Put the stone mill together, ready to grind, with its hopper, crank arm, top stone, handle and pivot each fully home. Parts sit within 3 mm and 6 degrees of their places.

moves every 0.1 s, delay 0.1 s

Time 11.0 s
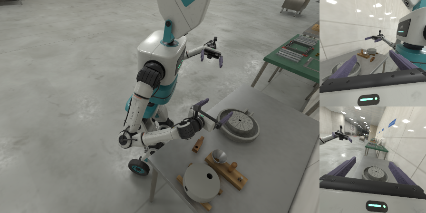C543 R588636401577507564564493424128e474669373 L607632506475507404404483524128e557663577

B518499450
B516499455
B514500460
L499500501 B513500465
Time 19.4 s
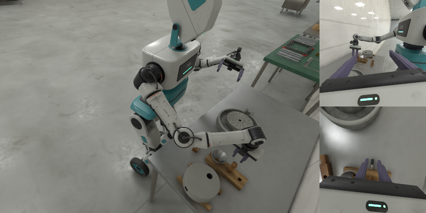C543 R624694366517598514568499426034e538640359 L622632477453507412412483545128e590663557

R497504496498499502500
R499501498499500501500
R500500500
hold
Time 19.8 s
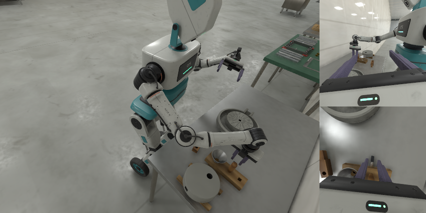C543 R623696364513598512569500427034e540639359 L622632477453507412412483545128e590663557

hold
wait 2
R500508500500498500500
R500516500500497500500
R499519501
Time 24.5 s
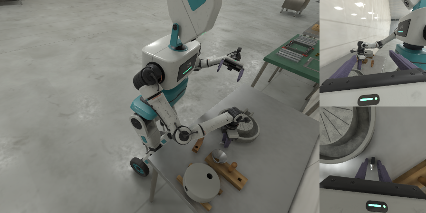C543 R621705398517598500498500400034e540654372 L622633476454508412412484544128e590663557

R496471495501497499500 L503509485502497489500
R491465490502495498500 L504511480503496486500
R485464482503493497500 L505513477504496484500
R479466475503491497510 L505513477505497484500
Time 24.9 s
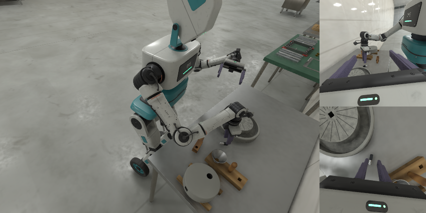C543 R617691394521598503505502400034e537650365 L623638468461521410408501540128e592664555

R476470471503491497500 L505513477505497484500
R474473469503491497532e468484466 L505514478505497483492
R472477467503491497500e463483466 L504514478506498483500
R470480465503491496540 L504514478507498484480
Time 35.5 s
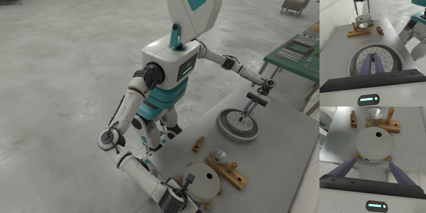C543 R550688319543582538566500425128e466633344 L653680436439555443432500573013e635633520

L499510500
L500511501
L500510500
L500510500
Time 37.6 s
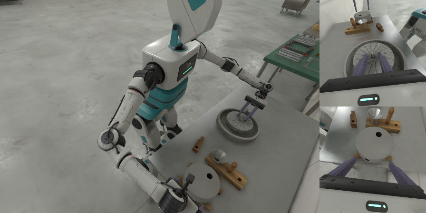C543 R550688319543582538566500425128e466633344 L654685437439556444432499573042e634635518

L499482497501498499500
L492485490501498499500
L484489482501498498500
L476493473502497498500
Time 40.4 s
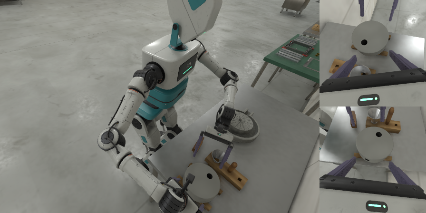C543 R550688319543582538566500425128e466633344 L578688356475582448409499542128e618631463

hold
L500500500
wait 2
R503507502 L499508496
R506515505 L498516492500500499500
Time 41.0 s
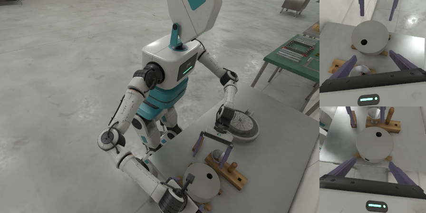C543 R550689319543582538566500425128e466633344 L578689356475582448409499542128e618631462

R507520506499500500500 L497519490
R508519507 L496518489
R509514508 L496514489
R509508508 L495508489
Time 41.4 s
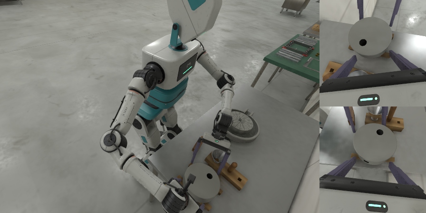C543 R554697322543582538566500425128e468636345 L576697351476582448409500542128e613634459

R507503508 L493502491
R506498508 L493497494
R507496510 L490494494500500500500
R509495513 L487492492
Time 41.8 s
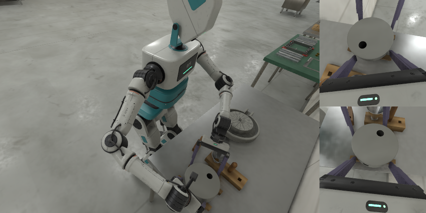C543 R556698324542584536566500425128e468637345 L575698349477583450409500542128e609634455

R509495514502499498500 L486491491
hold
hold
R510487514 L485483490
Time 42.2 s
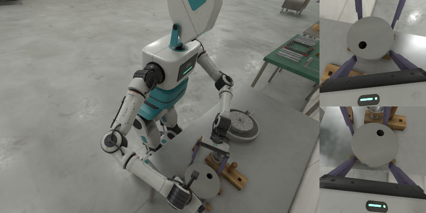C543 R556698324540585535565500424128e468637345 L575698349478585452409500542128e608633454

R512478515 L484474488
R513467515 L483462486
R513459516 L483454487
R515458520 L485453491492500502500
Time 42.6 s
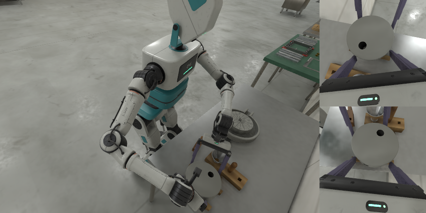C543 R556690324539586534565500424128e467633344 L575690349479586454409500541128e609628453

R519461526505498494500 L488456497
R524467536505497494500 L494462507492499503500
R529473546506496494500e509509500 L499468517492498503500
R532479553506495494500e513514501 L502475524492497503500
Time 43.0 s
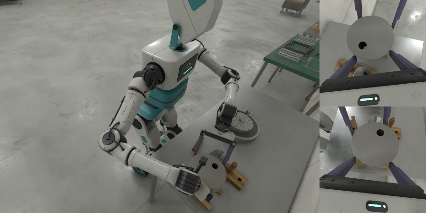C543 R561680332537586534568500426128e469632343 L579680358481587454408500538128e618623460

R533483555506495494500 L504479526491497503500
R533486556506495494500 L505482526492497503500
R533487556506495494500 L506483526492497503500
R533486556507494494500 L506482526492497503500
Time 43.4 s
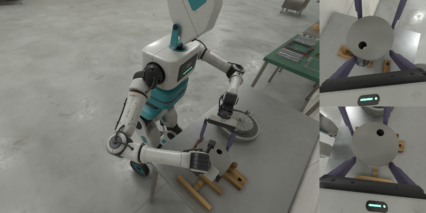C543 R571678348535586536572500430128e476637343 L587678375484586452405501532128e630623476

R533486556507494494500 L507482525492497503500
R533486556506495494500 L509483524492497502500
R534486556506495494500 L511483524492498502500
R536486555507494494500 L513483523491497502500
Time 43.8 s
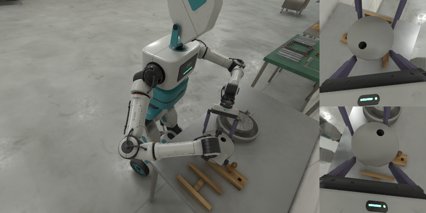C543 R582677364532586539576501435128e488642343 L597677392486586451404500527128e636623494

R537487554507494494500 L514483521491497502500
R537487553506494494500 L515484520492497501500e504496540
R537487553506494494500 L516484519492497501500
R538487553507494494500 L518484519491497501500
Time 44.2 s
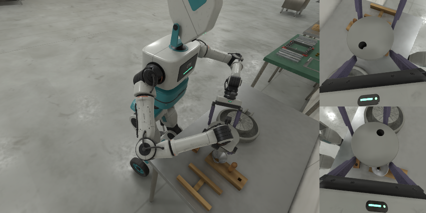C543 R595676379529586541580501440128e505645346 L608676408490586451402500520128e639621513

R538487553507494494500 L519484518491497501500
R538487552506494493500 L520485517492497501500
R539486552506494493500 L521485516492497500500
R539487551506494494500 L522485515491497500500
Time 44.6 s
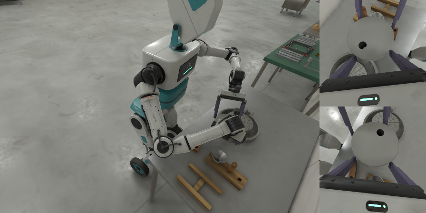C543 R609676393527586543583502445128e522645351 L621675423493586450401500514128e636619531

R539486552506494494500e539502525 L523485514491497500500
R540486552506494494500 L523486514492497500500
R540486552507494494500 L524486513492497500500
R540486551507494493500 L525486512491497500500e488491524
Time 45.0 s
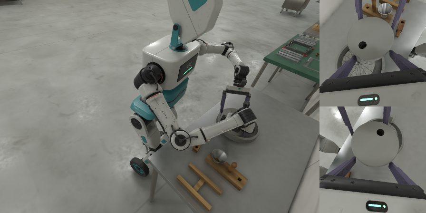C543 R623676404524586544586502449128e535644358 L633675435495586450400499509128e633618542

R539485551506494493500 L525486511491497499500
R538485551506494494500 L524485510492497499500
R535485549506494494500 L522486508492497499500
R528485544507495494500 L517486502492498499500
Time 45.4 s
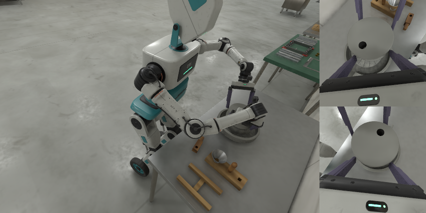C543 R640676418521586546589503455128e554636373 L648675448498586449400499503128e626614555

R520484538507496494500 L510485495492499499500
R511484530 L502485487
L497485483
R503485524
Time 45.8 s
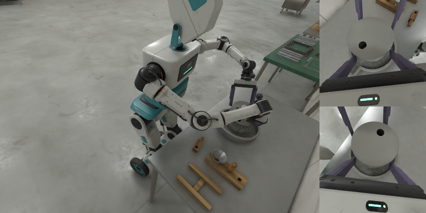C543 R645676421521586546590502456128e558633378 L652675452499586449400499501128e625614557

R503485524507497494500
hold
hold
R504486523 L495489480
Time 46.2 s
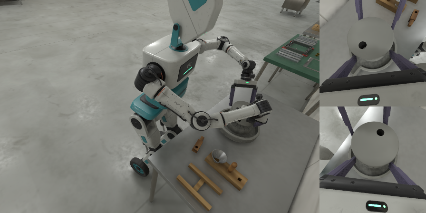C543 R645676421521586547590502456128e557634377 L652675452499586449400500501128e625614557

R505488522 L496493479
R504492523 L496496480
R503494524 L495497481
R502496525 L494497481
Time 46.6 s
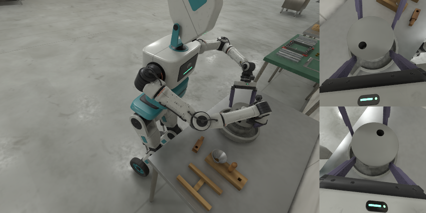C543 R645679421521586546590501456128e557634378 L652679452499586449400499501128e625614556

R503496524 L494497480
R503497524 L494497480
R503496524 L494496480
R502495524 L494495481
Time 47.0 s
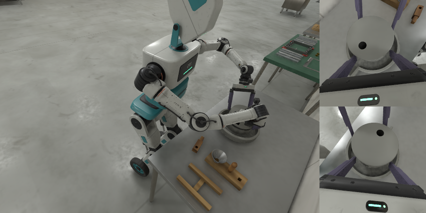C543 R645684421522586546590501457128e557637378 L652685452499586449400499500128e625616555

R502495522 L494494483
R501496517 L495493486
R501498512 L496495490
R501498511 L497495491
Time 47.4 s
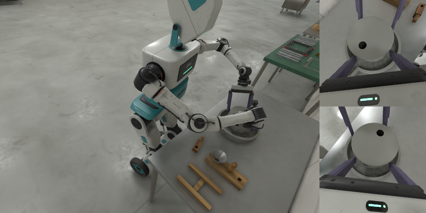C543 R645686421523584549590500457128e555638378 L652686452500584446400500500128e625616557

hold
hold
R500501505 L498498496
R499503501 L500499501
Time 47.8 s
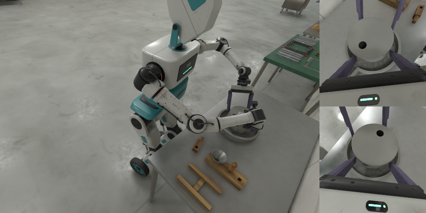C543 R645686421524583550590500457128e555639377 L652686452500583445400500500128e624617557

R498503498 L500498504
R497501496 L500498505
R498498497 L500498503
hold
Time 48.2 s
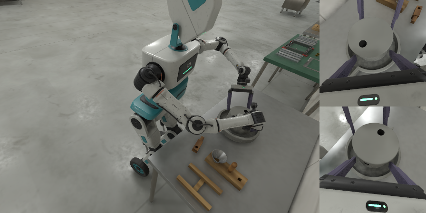C543 R644687420524582552591500458128e554640377 L652686453499582443400500502128e623616559

hold
hold
R497492494 L499495504
R493485488e495500491 L499490509
R485484486500501500500 L499486513499499500500
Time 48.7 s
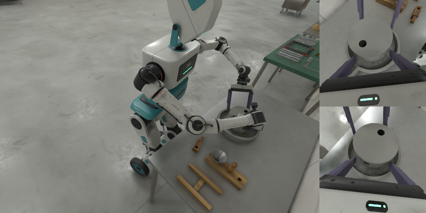C543 R643684418524582552591500458128e553640374 L652684454499582443400500502128e622615561

R476488489499502500495 L497485516499497500500
R465494491499502501500 L492485520498496500500
R455500493500502501472 L489486524498496500500
R450505494500503501500 L488487524498496500500
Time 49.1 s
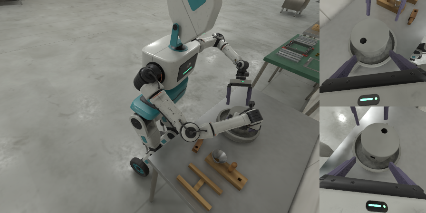C543 R631680413526583550589499455120e540646364 L650678463502581441400501497128e613610570

R448508493500503501468 L489489521498496500500
R448509491500502501500 L492492516498497501500
R449509488500502501486e452513484 L495494511499498501500
R450510485500503501500 L498497505
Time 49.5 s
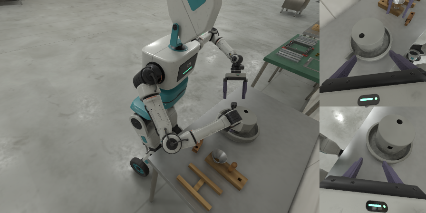C543 R608683410528583548587499451068e518653355 L646674471505579439400500491128e605604576

R451511481500503502500
R454511476500502502500
R458511472500502501500
R463514468500503501500
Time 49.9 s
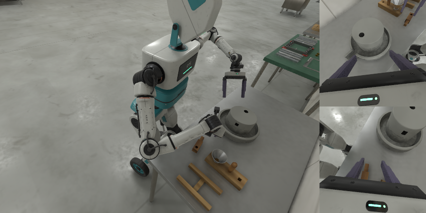C543 R586688401530584546585499447065e494652349 L646673472505579439400500491128e604604576

R469516468500503501500
R479514475
R489511484500501501500
R496507492
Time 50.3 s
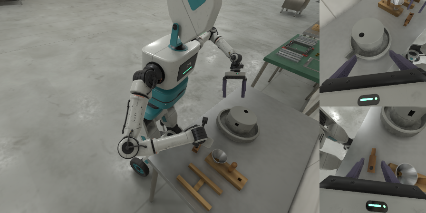C543 R575694389531584545583500444065e480647347 L646673472505579439400500491128e604604576

R499503497
R499501498
hold
R500500500
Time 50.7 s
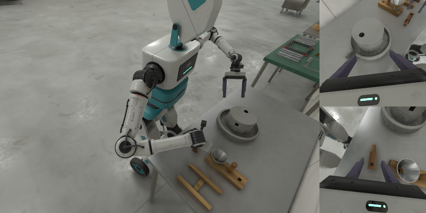C543 R574696387531584545582500443065e479647347 L646673472505579439400500491128e605604576

hold
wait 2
R501507502
R502514504
R503517506
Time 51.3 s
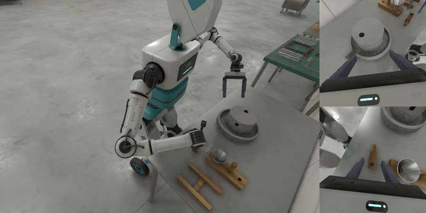C543 R574697388530584545582500443065e479648348 L646673472505579439400500491128e605604576

R503518506
R503517505500500499500
R503513505
R501508502
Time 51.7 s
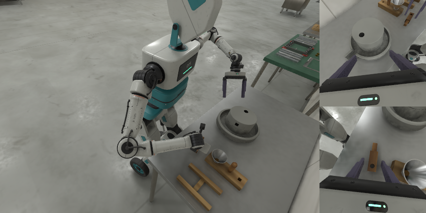C543 R575704390531584545582500443065e480651350 L646673472505579439400500491128e605604576

hold
R500500500
R500500500500500500460
R500500500500500500460
R500500500500500500460
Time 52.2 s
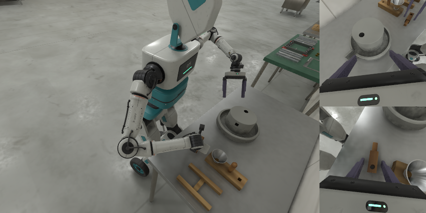C543 R576707391531584545582500443065e480652350 L646673472505579439400500491128e605604576

R500499500500500500460
R500499500500500500466
hold
R500500500
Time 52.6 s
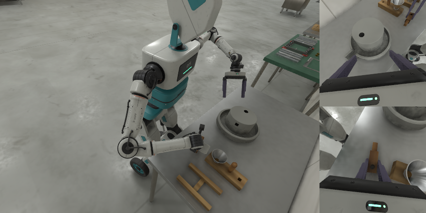C543 R576706391531584545582500443031e480652350 L646673472505579439400500491128e605604576

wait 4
R500491500
R501483500
R504483501
R509485503500501500500
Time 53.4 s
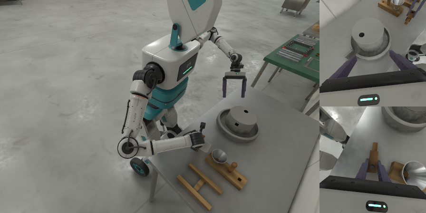C543 R576701391531584545582500443031e481651349 L646673472505579439400500491128e605604576

R519484505500502500500
R529483507500502500500
R537482508500503500500 L500500500
R541480509500504500500
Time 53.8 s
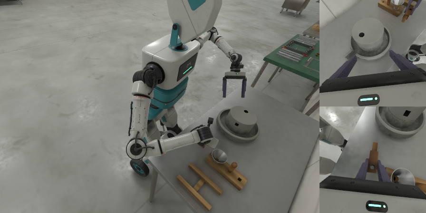C543 R588694394532584544580500441031e494653350 L646673472505579439400500491128e605604576

R542479510500504500500
R542479510500503499500
R543480510500503499500
R542483510500504499500
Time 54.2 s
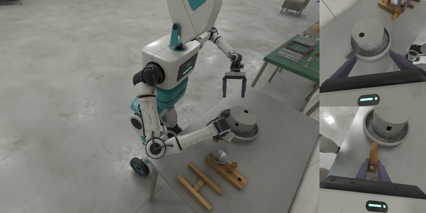C543 R608684398534584542577500437031e515652353 L646673472505579439400500491128e605604576

R536489510
R529496509500503499500e526499513
R520503508
R512508506
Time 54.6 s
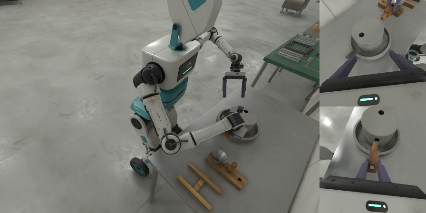C543 R620682401536584541575500434031e526650357 L646673472505579439400500491128e605604576

R505506503500501499500
R501503501500501500500
R500501500
hold
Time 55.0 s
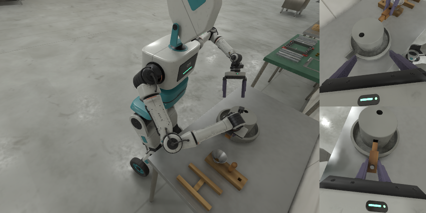C543 R622684402537584540574500433031e528651359 L646673472505579439400500491128e604604576

hold
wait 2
R503502503
R506504505
R507502507
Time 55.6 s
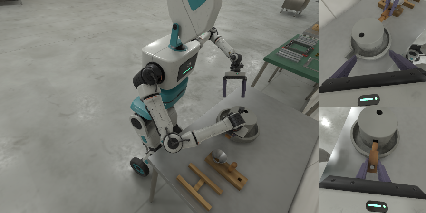C543 R624685403537584540574500433031e529651360 L646673472505579439400500491128e604604576

R507500508
R508500509
R508500509
R507500508
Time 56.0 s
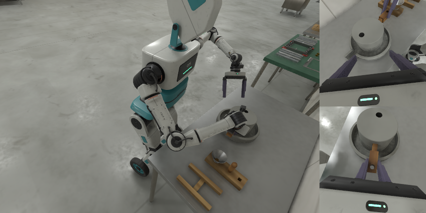C543 R627685407537584540574500433031e533651362 L646673472505579439400500491128e604604576

R507500508
R507499509
R507500509
R507500508
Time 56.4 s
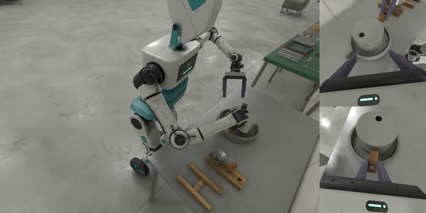C543 R630685411536584540574500433031e536650364 L646673472505579439400500491128e604604576

R507499507
R504499504
hold
hold
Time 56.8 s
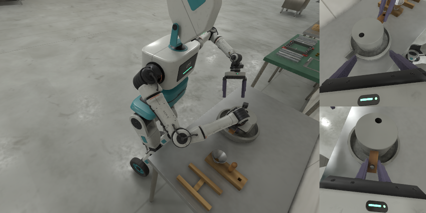C543 R631685412536584540574500433031e538650365 L646673472505579439400500491128e605604576

R502500502500500500534
hold
R502500502
hold
hold
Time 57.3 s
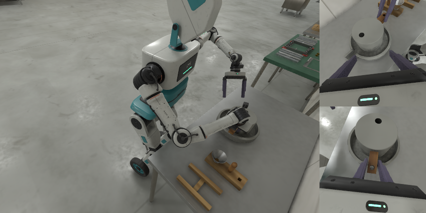C543 R632685413536584540574500433061e538650366 L646673472505579439400500491128e604604576

hold
hold
hold
hold
R499490500
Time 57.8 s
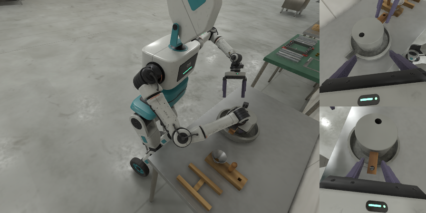C543 R632685413536584540574500433065e538650366 L646673472505579439400500491128e604604576

R499481500
R499478498500501500500
R498481496501502500500
R493488491501505499500
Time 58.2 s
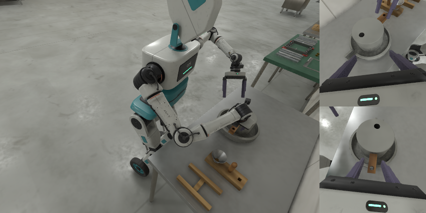C543 R631677412537584540573500432065e539647364 L646673472505579439400500491128e604604576

R487495483501508499508e482507490
R481499474501512499500e472511486
R476500467501515499528e464511482
R474501465502516498500
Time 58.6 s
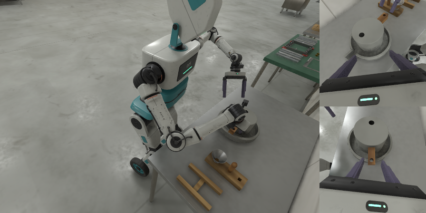C543 R625675403544583535562500422066e531649360 L646673472505579439400500491128e604604576

R473501464502516498536
R472501463501517499500
R473501463501517499500
R473503463501516498500
